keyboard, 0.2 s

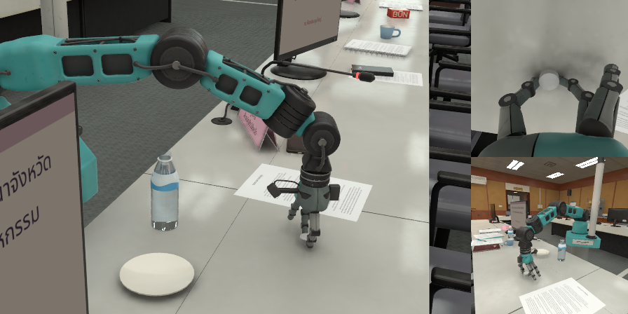R 181 634 1093, -1 100 0, -13 0 99, 25, tips 0 -21 121, 19 79 115, 0 19 123, -19 79 115. Camera 650, 2 39 92, 100 -5 0

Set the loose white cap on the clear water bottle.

> r10 x15 index 0 -4 2 ring 0 -4 2
